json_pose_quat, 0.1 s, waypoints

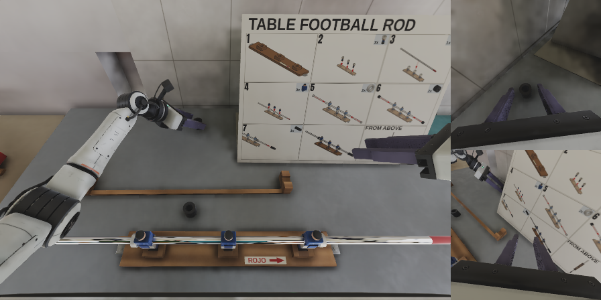R 433 -331 987, 58 40 -71, 57 -82 0, 42. L 685 112 836, 50 -50 -71, -71 -71 1, 64. Base. Head 0 52. Camera 145 0 1350, 62 0 -79, 0 -100 0
{"right": {"position": [0.433, -0.331, 0.987], "rotation": [0.113, -0.882, -0.278, -0.364], "gripper": 0.042}, "left": {"position": [0.685, 0.112, 0.836], "rotation": [0.150, 0.854, -0.353, 0.353], "gripper": 0.064}, "base": [0.000, 0.000, 0.000], "head": [0.000, 0.907]}

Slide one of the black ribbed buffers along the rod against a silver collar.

{"right": {"position": [0.433, -0.331, 0.988], "rotation": [0.116, -0.883, -0.273, -0.363]}, "left": {"position": [0.692, 0.105, 0.823], "rotation": [0.148, 0.854, -0.352, 0.354]}, "base": [0.000, 0.000, -0.001], "head": [-0.002, 0.906]}
